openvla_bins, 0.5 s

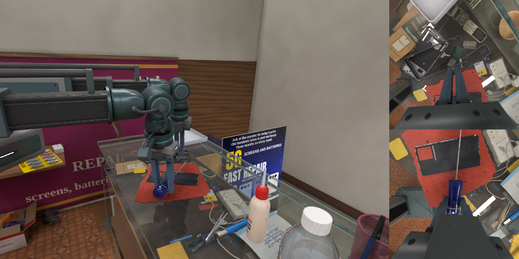R -82 154 598, 1 90 44, 94 14 -32, 30. L -56 82 822, -2 90 44, 99 6 -8, 5. Camera 378, 3 -95 -31

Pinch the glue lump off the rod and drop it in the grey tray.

125 126 136 125 186 149 73 130 85 206 186 131 123 19
